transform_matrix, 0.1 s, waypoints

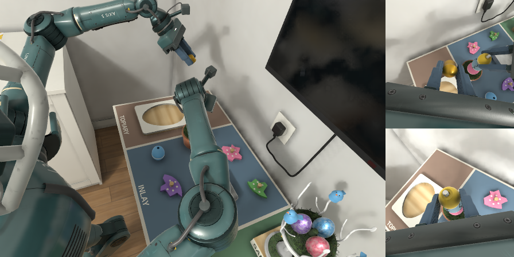R 555 231 213, 52 48 -71, 67 -74 0, 38. L 564 355 310, 59 -35 -73, -63 -76 -15, 26. Base. Camera 227 -232 689, 38 57 -73, 89 -45 11
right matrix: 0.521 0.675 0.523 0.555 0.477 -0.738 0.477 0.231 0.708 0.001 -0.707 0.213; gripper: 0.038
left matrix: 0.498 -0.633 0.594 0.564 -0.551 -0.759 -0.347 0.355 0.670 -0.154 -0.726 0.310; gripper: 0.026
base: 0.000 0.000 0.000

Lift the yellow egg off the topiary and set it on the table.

right matrix: 0.518 0.679 0.520 0.555 0.483 -0.734 0.478 0.231 0.706 0.004 -0.708 0.222; gripper: 0.034
left matrix: 0.498 -0.633 0.592 0.564 -0.552 -0.758 -0.347 0.354 0.668 -0.154 -0.728 0.310; gripper: 0.000
base: 0.001 0.000 0.000
